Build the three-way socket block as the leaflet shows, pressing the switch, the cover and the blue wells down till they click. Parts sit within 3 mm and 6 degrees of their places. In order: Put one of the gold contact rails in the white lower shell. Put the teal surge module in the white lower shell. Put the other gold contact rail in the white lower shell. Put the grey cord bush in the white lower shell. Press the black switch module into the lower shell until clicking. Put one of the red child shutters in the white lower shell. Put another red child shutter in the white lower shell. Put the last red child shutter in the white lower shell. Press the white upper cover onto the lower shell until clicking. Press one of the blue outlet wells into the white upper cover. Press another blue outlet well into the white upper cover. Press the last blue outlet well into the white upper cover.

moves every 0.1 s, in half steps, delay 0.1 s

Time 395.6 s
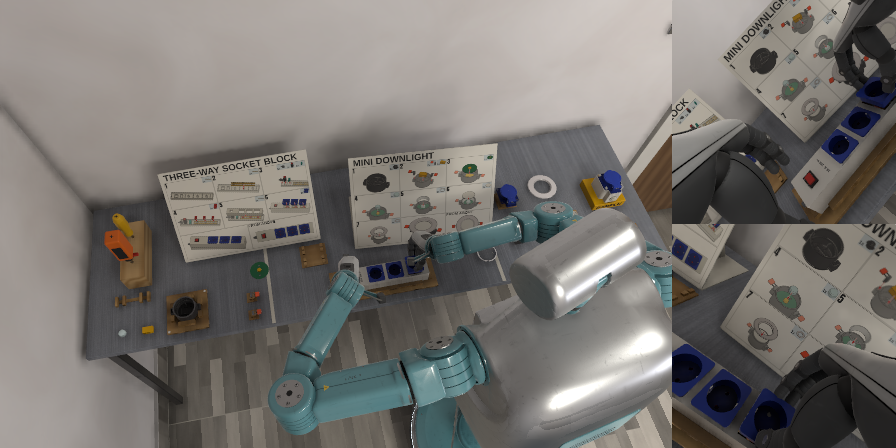C560 R540855417486597482485516598037t516520625i521572625m504573625e622807418 L494838393500600500503500400066t515494624i521413625m504412625e467777302

hold
R501502498
R501504498
R500506500
R500506500
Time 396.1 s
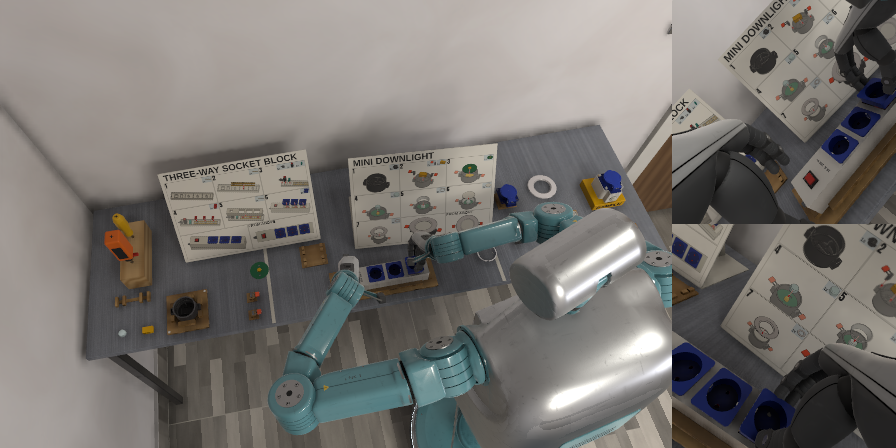C560 R540856417486597482485516598037t516520625i521572625m504573625e622807418 L494838393500600501503501400066t515494624i521413625m504412625e467777302

R500506500
R500508500
hold
hold
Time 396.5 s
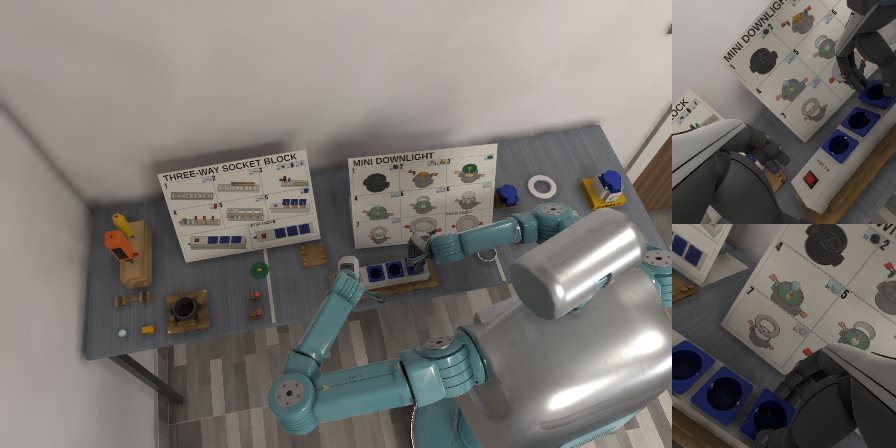C560 R540857417486597482485516598037t516520625i521572625m504573625e623808417 L494838393500600501503501400066t515494624i521413625m504412625e467777302

hold
Rt500507499i500496500m500498500
Rt500499500i500499500m500499500
Ri500501500m500501500
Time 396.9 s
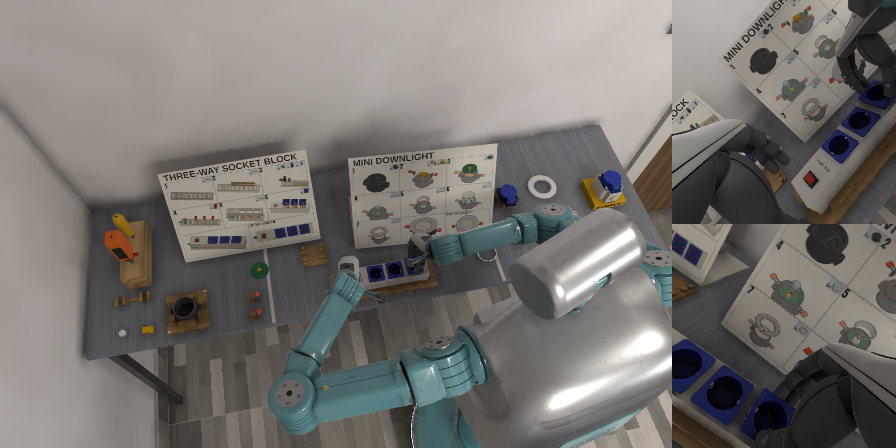C560 R540857417486597482485516598038t516520625i521572625m504573625e623808417 L494838393500600501503501400066t515494624i521413625m504412625e467777302

Rt500498500i500502500m500502500
Rt500498500i500503500m500503500
Rt500495500i500504500m500504500
Rt500491500i500509500m500509500
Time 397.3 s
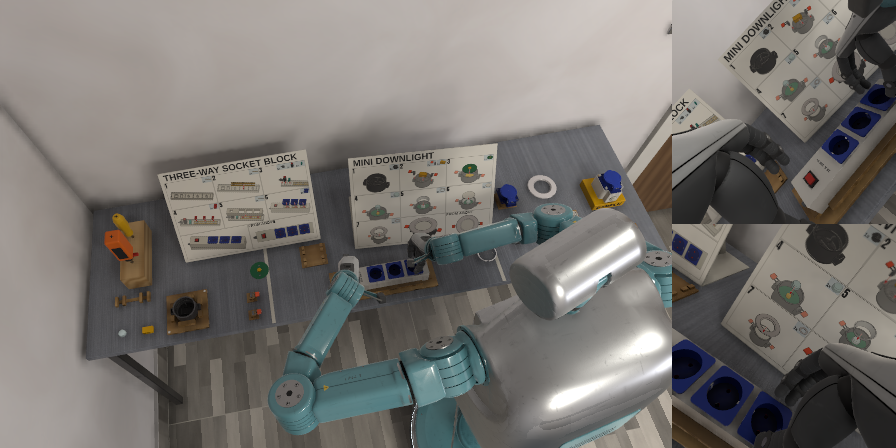C560 R540857417486597482485516598042t516518625i521575625m504576625e623808417 L494838393500600501503501400066t515494624i521413625m504412625e467777302

Ri500509500
hold
hold
hold
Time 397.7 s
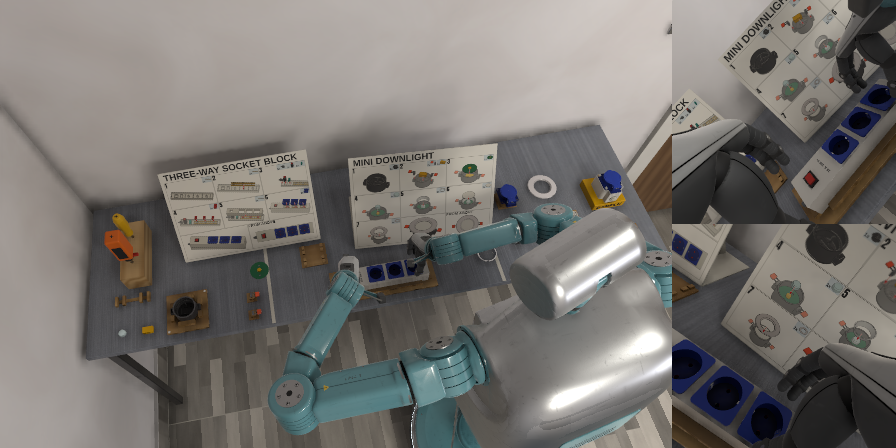C560 R540857417486597482485516598059t516510625i521584625m504584625e623808417 L494838393500600501503501400066t515494624i521413625m504412625e467777302

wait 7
R499500497506500494500
R500500493516498489500
R499500487522496483500
R499498487524496480500
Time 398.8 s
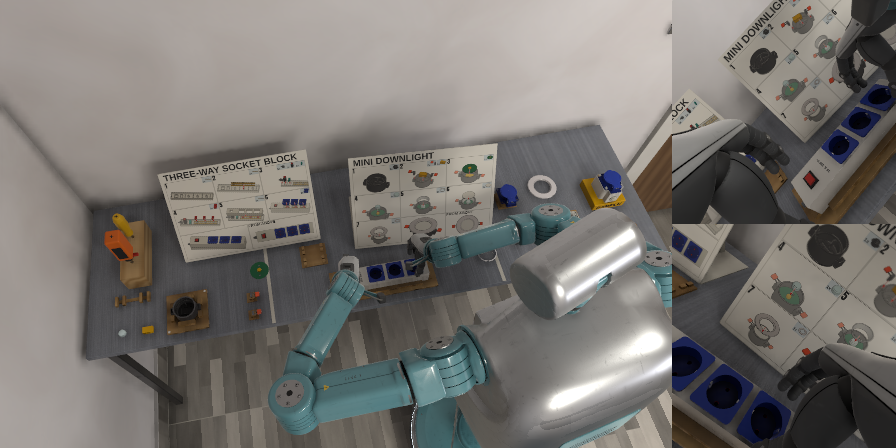C560 R540857417490599487485511598060t516510625i521584625m504584625e620808416 L494838393500600500503500400066t515494624i521413625m504412625e467777302

R499498490521498485500
hold
hold
hold
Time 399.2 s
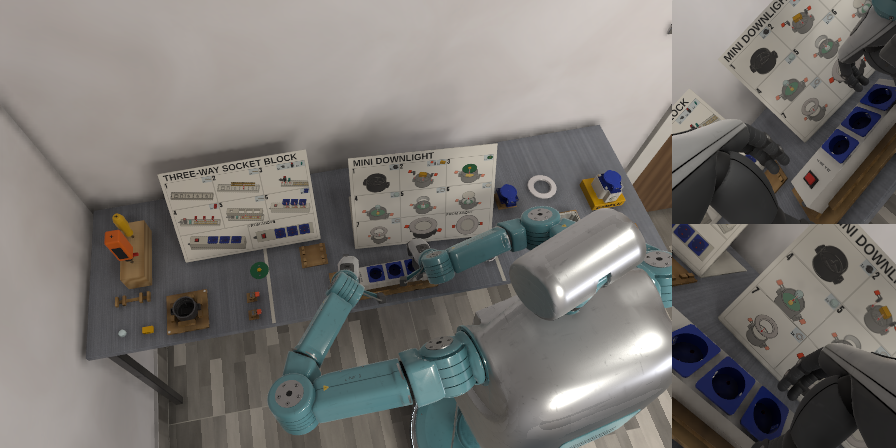C560 R540857415500600501484499599060t516510625i521584625m504584625e614806413 L494838393500600501503501400066t515494624i521413625m504412625e467777302

Rt500507500i500494500m500494500
Rt500512500i500489500m500489500
Rt499512500i500488500m500488500
Rt500501500i500499500m500499500
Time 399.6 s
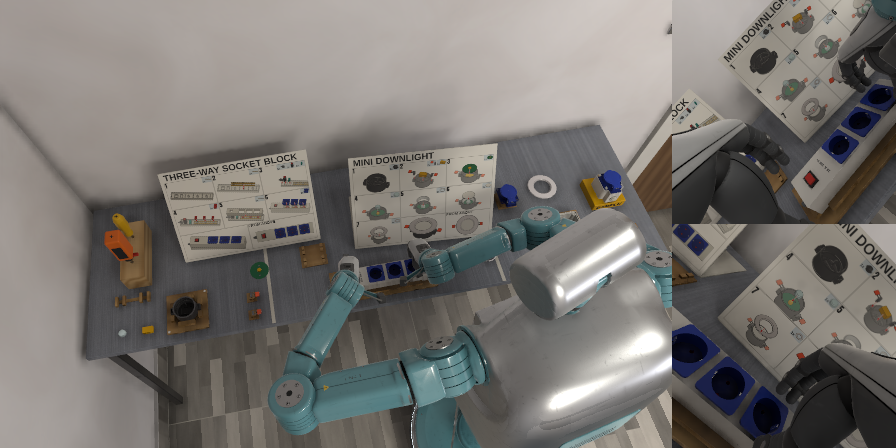C560 R540857415500600500484500599044t516517625i521576625m504576625e614806413 L494838393500600501503501400066t515494624i521413625m504412625e467777302

Rt500506499i500496500m500498500
Rt500503500i500496500m500496500
Rt500504500
Rt500502500m500498500
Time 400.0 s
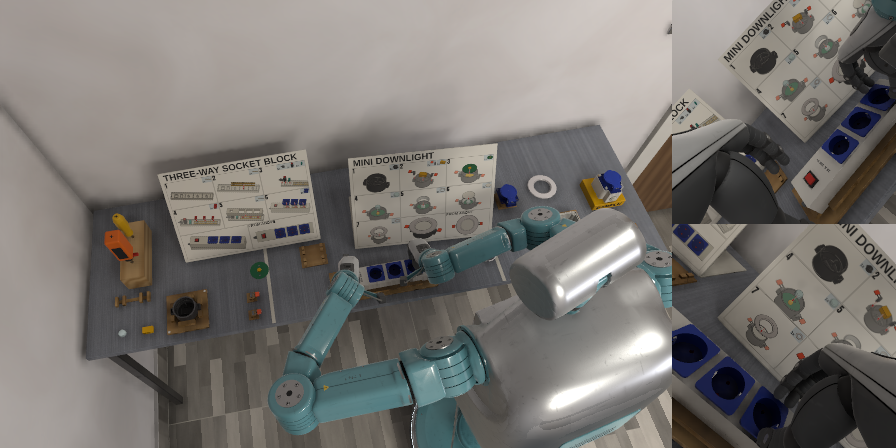C560 R540857415500600500484500599033t515523624i521571625m504571625e614806413 L494838393500600501503501400066t515494624i521413625m504412625e467777302

Rt500508498i500495499m500497499
Rt500501500i500499500m500499500
Ri500501500
hold
hold
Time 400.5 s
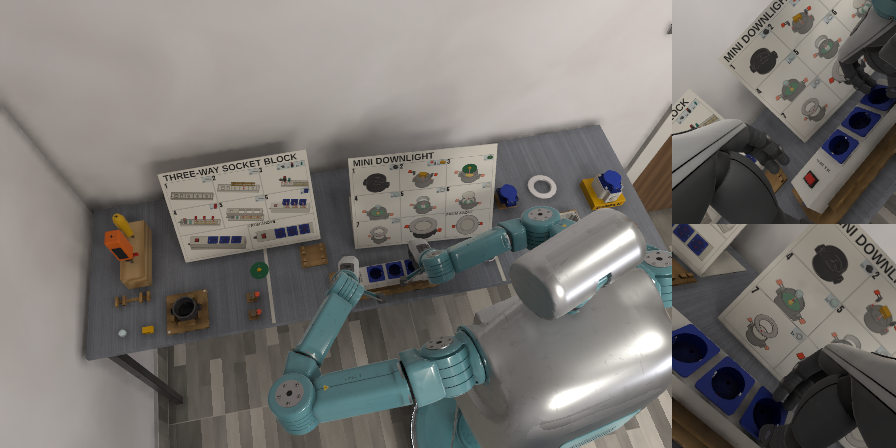C560 R540857415500600500484500599028t515525624i521569625m504569625e614806413 L494838393500600501503501400066t515494624i521413625m504412625e467777302

hold
R500502500
R500508500
R500512500
R498512499
R498514499
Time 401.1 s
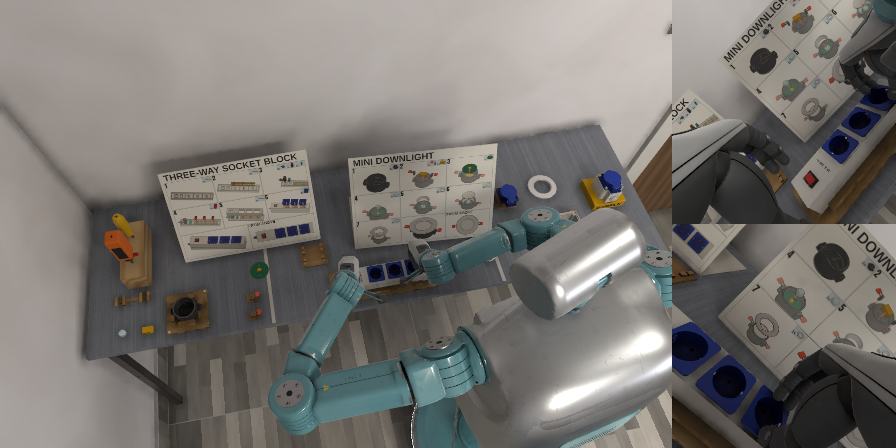C560 R540858415500600501484499599029t515525625i521569625m504569625e614806413 L494838393500600501503501400066t515494624i521413625m504412625e467777302

R500518500498498499500m500501500
R501524498
R501526498
R499528497i500501501
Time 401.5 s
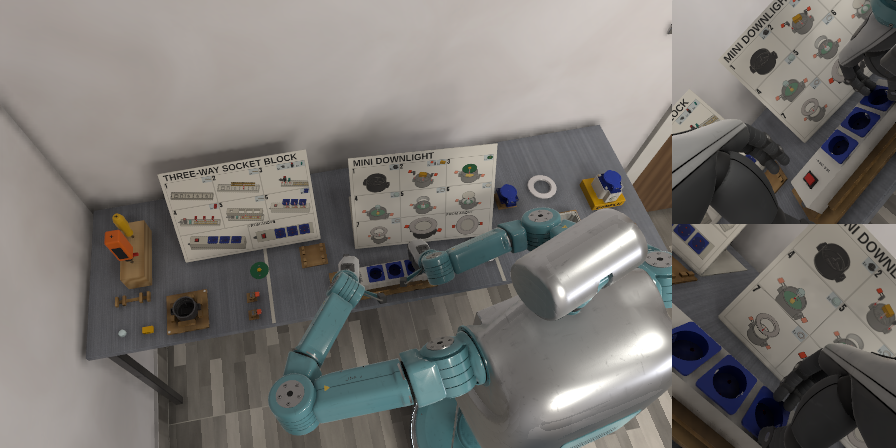C560 R540859416499600501484499599030t515524625i521569625m504568625e614807413 L495838393499600501503501400066t515494624i521413625m504412625e467777303

hold
R501528498m501502502
Ri501502502
Rt502501500m501503502
R502518497t502495499i502510501m500510501
R502498497t502488500i502518501m500518501e498492506
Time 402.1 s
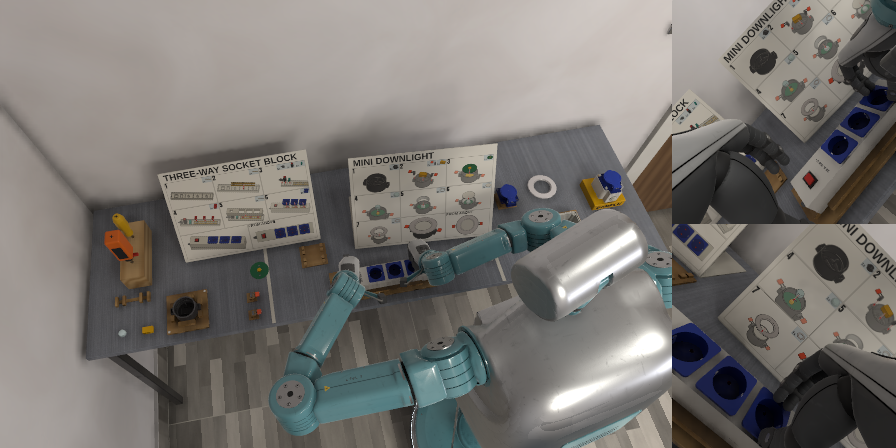C560 R540859416499600502484498599030t514523624i520568625m505568625e614807413 L495838393499600501503501400066t515494624i521413625m504412625e467777303

R508472503495492497500t502479500i502525500m500525500
R524444511498478499500t500486500i501522499m500519499
R552434519500464500500t499494500i499505499m500505499
R583442529498456499500i499496500m500496500
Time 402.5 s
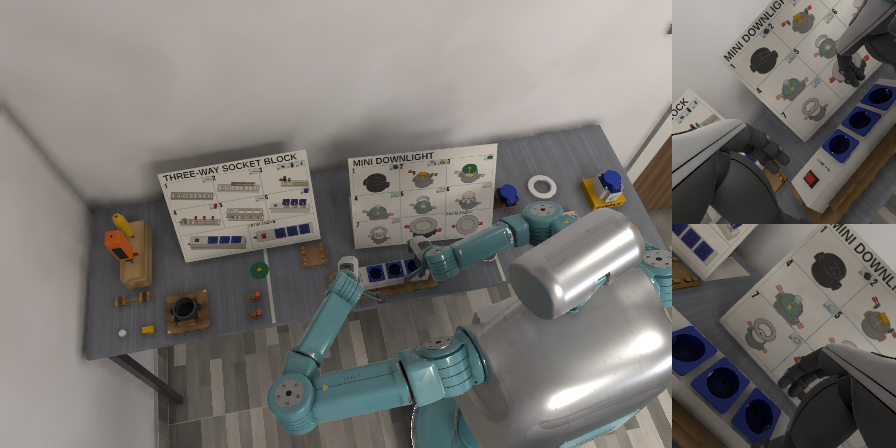C560 R542853416500600500476500597070t516507624i522592626m505592625e617804417 L494838393500600501503501400066t515494624i521413625m504412625e467777302

R602456536498452499500i499494500e633462570
R610468539500452500500e649458556
R613478538498452499500e660458535
R615484539498450499500e667456513
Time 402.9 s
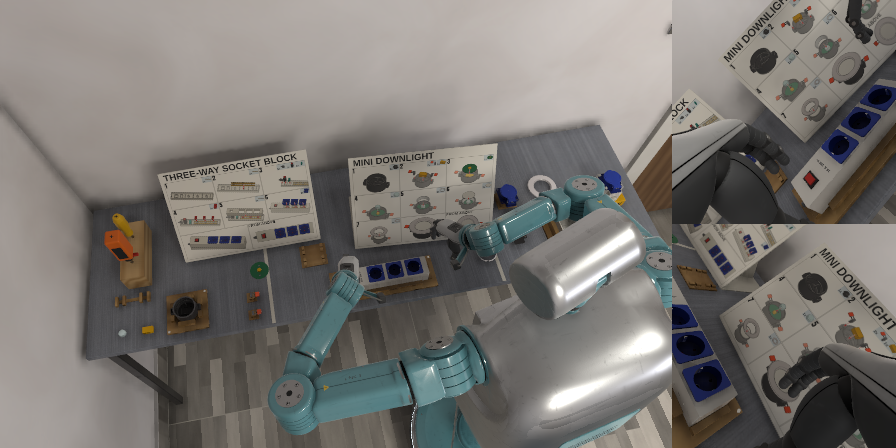C560 R563843423500600500445499583067t515506624i521588625m505588625e645796431 L494838393500600501503501400066t515494624i521413625m504412625e467777302

R616488541500450500500e668450493
R615490539500452500500
R606490539498456499500
R590490533499460497500
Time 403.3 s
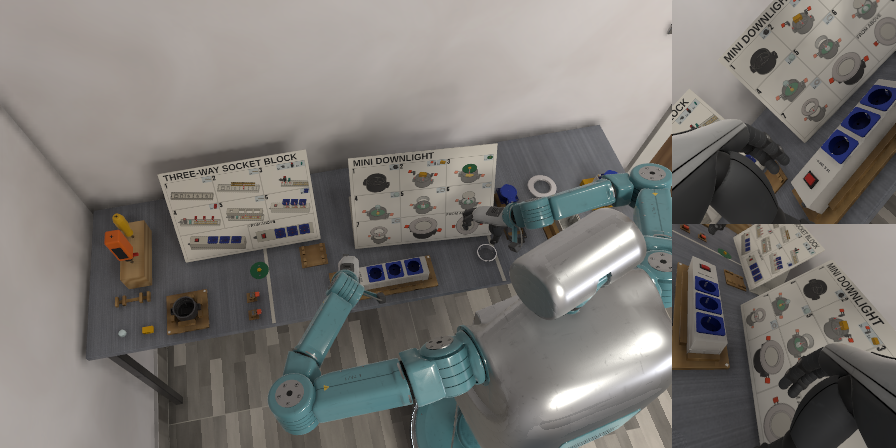C560 R585840430500600500421499561067t515506624i521588625m505588625e680786429 L494838393500600501503501400066t515494624i521413625m504412625e467777302

R563494523500472500500
R529498511500488500500
hold
hold
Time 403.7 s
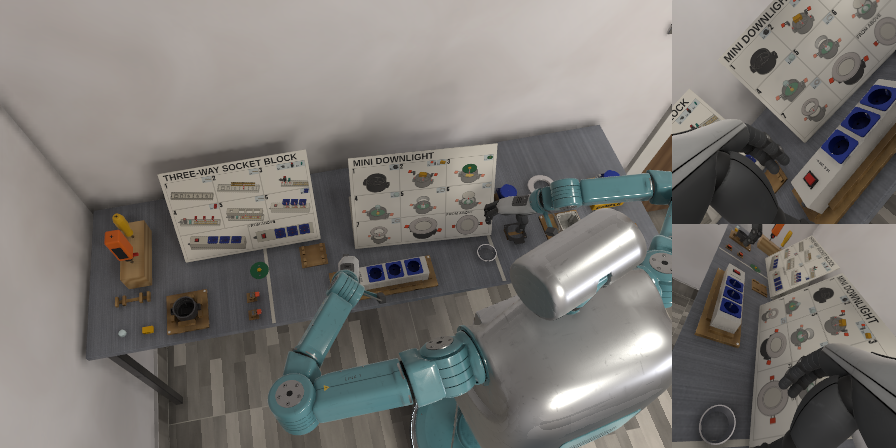C560 R602838435499600500408499540067t515506624i521588625m505588625e696779422 L494838393500600501503501400066t515494624i521413625m504412625e467777302

hold
hold
hold
hold
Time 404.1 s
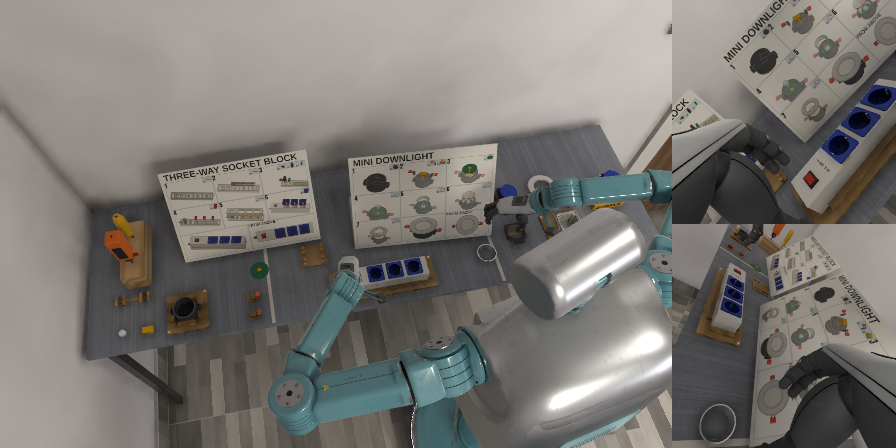C560 R602838436500600500408500540067t515506624i521588625m505588625e696779423 L494838393500600501503501400066t515494624i521413625m504412625e467777302

hold
hold
hold
hold
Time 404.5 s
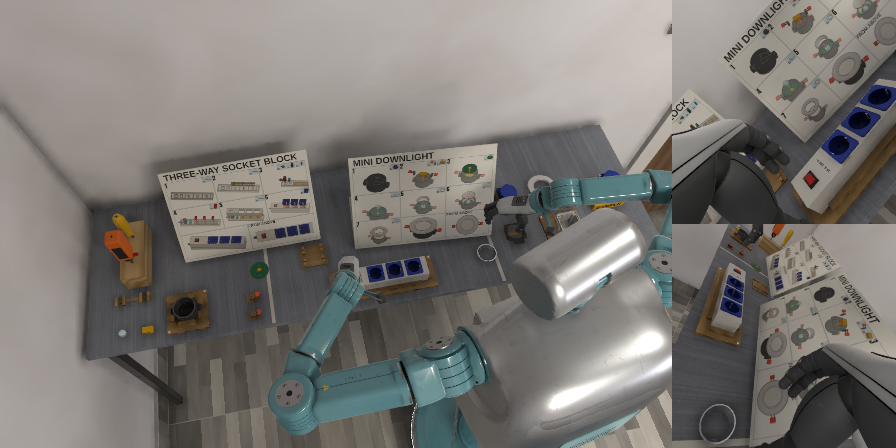C560 R602838436500600500408500540067t515506624i521588625m505588625e696779423 L494838393500600501503501400066t515494624i521413625m504412625e467777302

hold
hold
hold
hold
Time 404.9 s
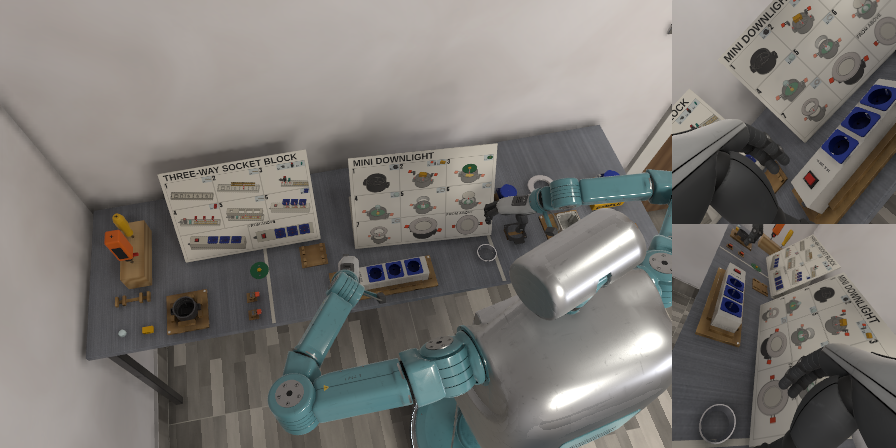C560 R602838436500600500408500540067t515506624i521588625m505588625e696779423 L494838393500600501503501400066t515494624i521413625m504412625e467777302

done
